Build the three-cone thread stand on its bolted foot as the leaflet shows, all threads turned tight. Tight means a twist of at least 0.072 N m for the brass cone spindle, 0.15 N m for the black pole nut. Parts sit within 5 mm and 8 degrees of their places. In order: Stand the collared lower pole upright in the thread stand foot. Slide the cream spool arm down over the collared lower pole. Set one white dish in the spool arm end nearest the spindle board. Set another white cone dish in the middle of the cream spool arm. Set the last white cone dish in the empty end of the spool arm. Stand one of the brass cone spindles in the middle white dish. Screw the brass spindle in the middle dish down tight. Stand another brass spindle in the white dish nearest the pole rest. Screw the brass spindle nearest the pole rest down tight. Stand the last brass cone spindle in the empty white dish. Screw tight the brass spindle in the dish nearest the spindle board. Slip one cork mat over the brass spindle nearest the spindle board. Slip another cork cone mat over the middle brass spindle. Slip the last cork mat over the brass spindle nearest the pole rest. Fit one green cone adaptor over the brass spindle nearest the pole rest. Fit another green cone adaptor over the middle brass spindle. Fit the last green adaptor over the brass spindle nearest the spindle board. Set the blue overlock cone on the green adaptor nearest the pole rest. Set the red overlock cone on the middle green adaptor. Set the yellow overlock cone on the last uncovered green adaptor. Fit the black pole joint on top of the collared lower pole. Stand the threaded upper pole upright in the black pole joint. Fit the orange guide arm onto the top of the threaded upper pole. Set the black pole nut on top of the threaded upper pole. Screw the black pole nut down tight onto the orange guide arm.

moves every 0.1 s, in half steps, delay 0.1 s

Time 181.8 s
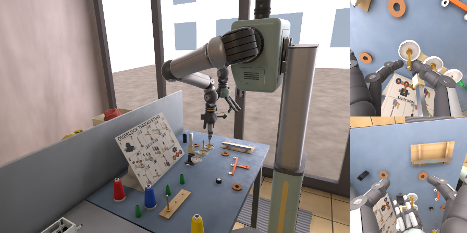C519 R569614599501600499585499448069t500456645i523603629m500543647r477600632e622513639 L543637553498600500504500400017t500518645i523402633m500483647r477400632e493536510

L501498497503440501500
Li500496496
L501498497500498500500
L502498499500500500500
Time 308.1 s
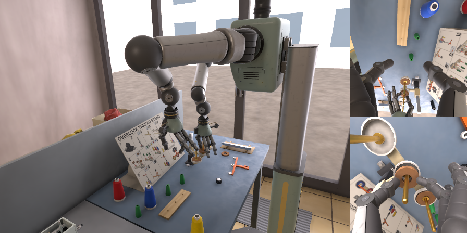C519 R531647534500600502548502412029t500475644i523578645m500522645r477578646e541533593 L492614471501600500415501552056t500537645i523398629m500464647r477398629e478510407

R503506501
R503508501
R501508502
R501508502
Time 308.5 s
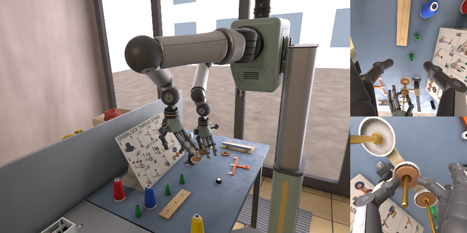C519 R531649534500600502548502412029t500475644i523578645m500522645r477578646e541534592 L492614471501600500415501552056t500537645i523398629m500464647r477398629e478510407

R503508501
hold
hold
R503500501
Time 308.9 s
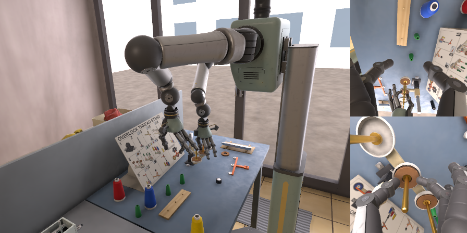C519 R531650534500600502548502412029t500475644i523578645m500522645r477578646e541535592 L492614471501600500415501552056t500537645i523398629m500464647r477398629e478510407

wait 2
R503498501
Rt500518493i500502499m500473487r500503498
R503498501500502500500t500505498i500511494m500489496r500511494
Rt500490501i500516491m500509501r500521487
R503498501500500500500t500484501i500519488m500517501r500519488
